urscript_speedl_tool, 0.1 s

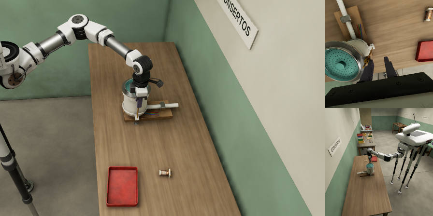R 14 988 940, -1 100 1, 20 1 -98, 30. Base. Camera 1200, 9 73 68, 99 -13 0

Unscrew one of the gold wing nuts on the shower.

speedl(in_tool([0.082, -0.035, -0.005, 0.00, 0.00, 0.00]), a=5)
rq_move(186)
set_base([0.000, 0.000, 0.00])
